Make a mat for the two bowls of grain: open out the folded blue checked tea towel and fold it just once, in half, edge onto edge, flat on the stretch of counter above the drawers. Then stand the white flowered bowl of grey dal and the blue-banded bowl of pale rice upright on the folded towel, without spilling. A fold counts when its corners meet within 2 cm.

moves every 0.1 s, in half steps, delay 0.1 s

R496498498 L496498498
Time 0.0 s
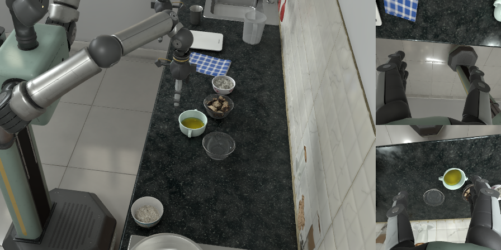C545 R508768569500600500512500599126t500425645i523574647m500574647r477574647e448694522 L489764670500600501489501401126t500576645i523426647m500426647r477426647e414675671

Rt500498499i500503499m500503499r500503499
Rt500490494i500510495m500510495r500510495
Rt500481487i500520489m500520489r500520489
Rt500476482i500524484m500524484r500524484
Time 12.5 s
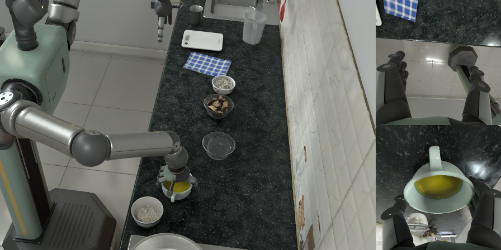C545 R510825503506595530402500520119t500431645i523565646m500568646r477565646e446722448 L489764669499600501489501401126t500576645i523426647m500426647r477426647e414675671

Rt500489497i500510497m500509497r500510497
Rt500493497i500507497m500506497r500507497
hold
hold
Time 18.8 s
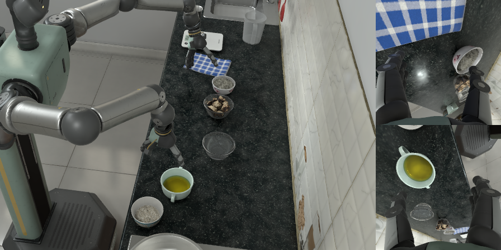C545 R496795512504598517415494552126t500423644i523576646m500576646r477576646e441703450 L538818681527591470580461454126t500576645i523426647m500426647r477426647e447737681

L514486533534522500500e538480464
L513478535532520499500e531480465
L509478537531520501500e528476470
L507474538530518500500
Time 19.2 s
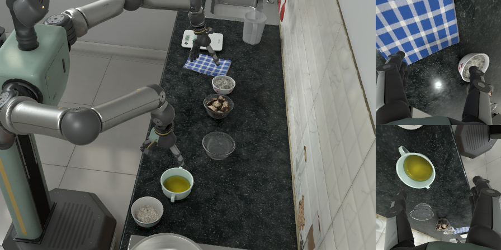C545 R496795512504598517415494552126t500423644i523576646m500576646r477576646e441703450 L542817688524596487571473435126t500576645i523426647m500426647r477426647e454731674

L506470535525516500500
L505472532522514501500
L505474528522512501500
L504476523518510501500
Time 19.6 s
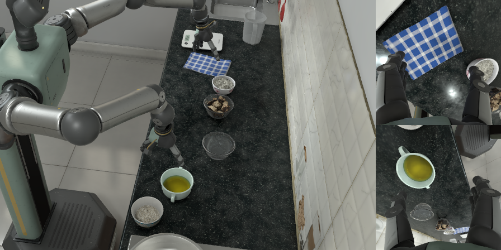C545 R496795512504598517415494552126t500423644i523576646m500576646r477576646e440704450 L544811697523597503562488422126t500576645i523426647m500426647r477426647e457727670

L501478519513508501500
L499484513511506501500
L498488508507504499500
hold
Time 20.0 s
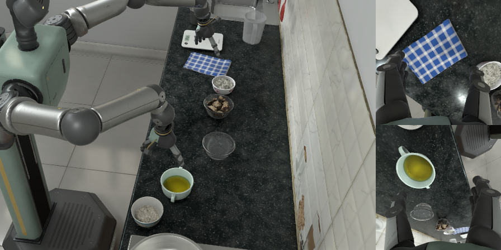C545 R496795512504598517415494552126t500423644i523576646m500576646r477576646e440704450 L545807703523596514555499417126t500576645i523426647m500426647r477426647e458725667

hold
hold
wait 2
L494494494
L492494493
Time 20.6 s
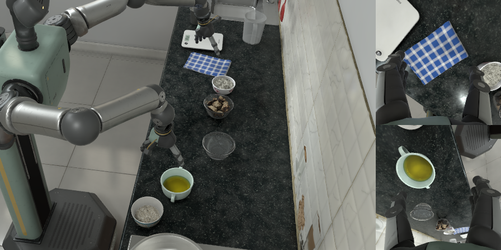C545 R496795512504598517415494552126t500423644i523576646m500576646r477576646e440704450 L546806704523596515555500416126t500576645i523426647m500426647r477426647e458725668

hold
hold
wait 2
Li500495498r500495498
Li500487494r500487494
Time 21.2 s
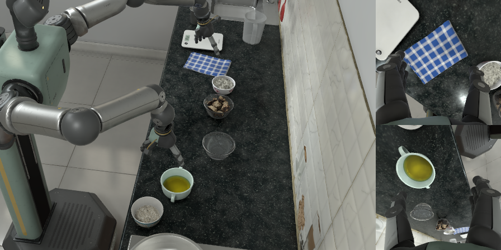C545 R496795512504598517415494552126t500423644i523576646m500576646r477576646e440704450 L545806703523596515555500416126t500576645i523426647m500426647r477426647e457724669

Li500477487r500477487
hold
Li500484489r500484489
Li500491493r500491493
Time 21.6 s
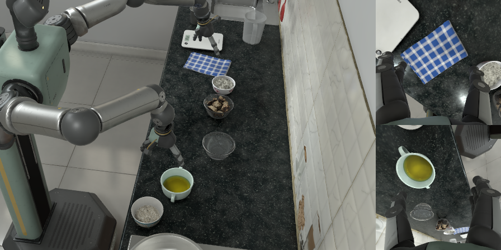C545 R496795512504598517415494552126t500423644i523576646m500576646r477576646e440704450 L545806703523596515555500416126t500576645i523406636m500426647r477406636e457724669

hold
hold
hold
Ri500504498r500504498
Rt500500501i500513494m500499501r500512494
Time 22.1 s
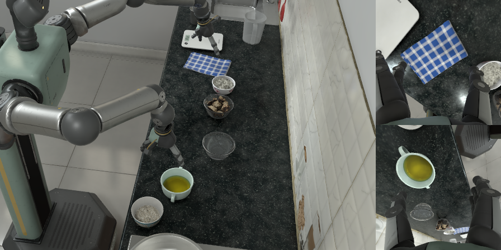C545 R496795512504598517415494552126t500423644i523576646m500576646r477576646e440704450 L545806703523596515555500416126t500576645i523398629m500426647r477398629e457724669

Rt500501501i500519489m500498501r500521488
Ri500522486
Ri500515490r500513491
Ri500509493r500509493
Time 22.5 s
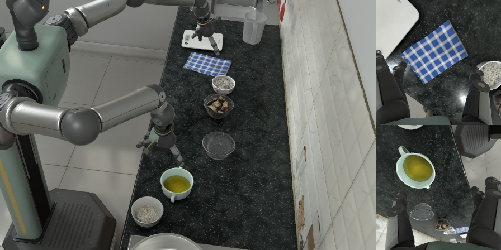C545 R496795512504598517415494552126t500424645i523597634m500574646r477595635e440704450 L545806703523596515555500416126t500576645i523398629m500426647r477398629e457724669

hold
Ri500502498r500504497
L496500498
L496518503
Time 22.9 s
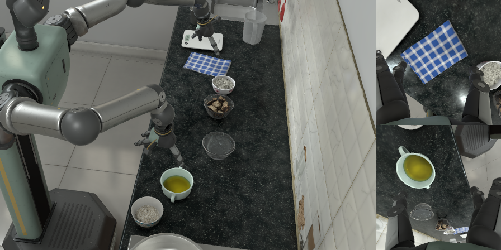C545 R496795512504598517415494552126t500424645i523602630m500574647r477602629e440704450 L545806703523596515555500416126t500576645i523398629m500426647r477398629e457724669

L498542508
L499570513500502500500
L502588517
L501582514
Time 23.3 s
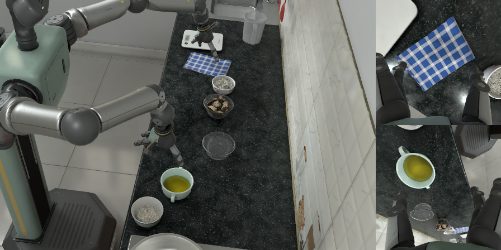C545 R496795512504598517415494552126t500424645i523602629m500574647r477603629e440704450 L545818706523596514554500416126t500576645i523398629m500426647r477398629e459730667

L498566508
L496546503e516550475
L496530500
L495516497
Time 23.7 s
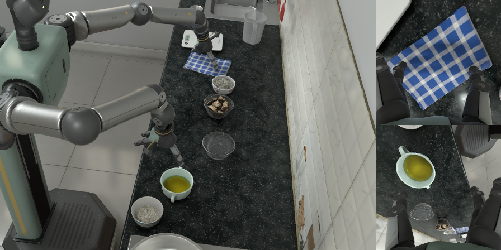C545 R496795512504598517415494552126t500424645i523602629m500574647r477603629e441703450 L546831708523596514554500416126t500576645i523398629m500426647r477398629e463742663

hold
hold
L495496497
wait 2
L495500497
L495502497
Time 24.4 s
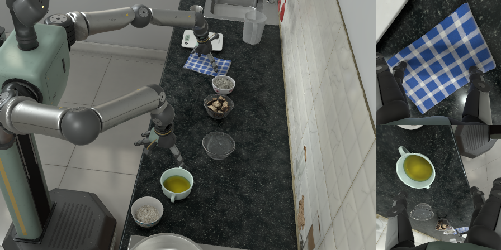C545 R496795512504598517415494552126t500424645i523602629m500574647r477603629e441703450 L546833708523596514554500416126t500576645i523398629m500426647r477398629e463744662

hold
hold
L495502497
L495504497
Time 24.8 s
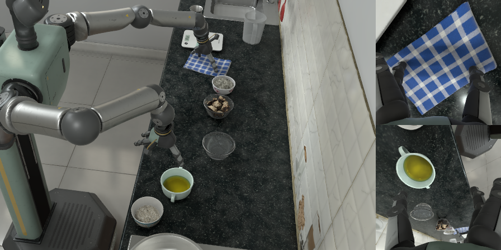C545 R496795512504598517415494552126t500424645i523602629m500574647r477603629e441703450 L546834708523596515554500416126t500576645i523398629m500426646r477398629e463745661

hold
L494502499500500500500
Lm500502501
hold
